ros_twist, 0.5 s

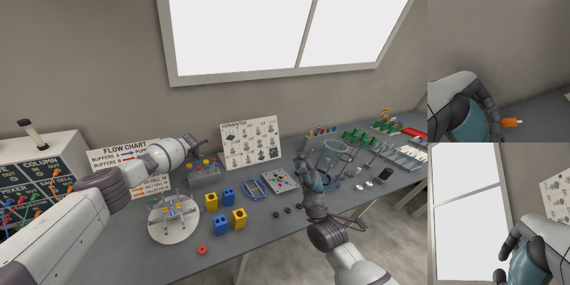R 526 -316 1194, 27 55 79, 92 -38 -6, 6, tips 24 39 133, 26 78 135, 8 54 93. L 967 52 846, 8 -20 -98, -93 -36 0, 0, tips 24 -48 133, 28 -64 136, 9 -55 85. Base. Camera 151 -6 1537, 81 -6 -58, -7 -100 0

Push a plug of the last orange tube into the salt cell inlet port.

right_twist: {linear: {x: 0.000, y: 0.000, z: 0.000}, angular: {x: 0.00, y: 0.00, z: 0.00}}
right_gripper: {position: 0.006}
right_thumb: {thumb_x: 0.000, thumb_y: 0.000, thumb_z: 0.000}
right_index: {index_x: 0.000, index_y: 0.000, index_z: 0.000}
right_middle: {middle_x: 0.000, middle_y: 0.000, middle_z: 0.000}
left_twist: {linear: {x: -0.045, y: -0.023, z: 0.183}, angular: {x: -0.03, y: -0.02, z: 0.01}}
left_gripper: {position: 0.001}
left_thumb: {thumb_x: 0.000, thumb_y: 0.000, thumb_z: 0.000}
left_index: {index_x: 0.000, index_y: 0.000, index_z: 0.000}
left_middle: {middle_x: 0.000, middle_y: 0.002, middle_z: 0.004}
cmd_vel: {linear: {x: 0.000, y: 0.000}, angular: {z: 0.000}}
